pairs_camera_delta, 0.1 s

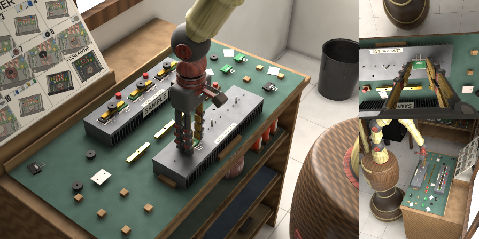R 29 47 1151, 2 74 67, -62 54 -58, 41. Base. Camera 890, -2 -74 -67

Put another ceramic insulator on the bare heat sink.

position x=-1 y=-16 z=-15 rotation rx=+0.1 ry=+0.0 rz=+0.1
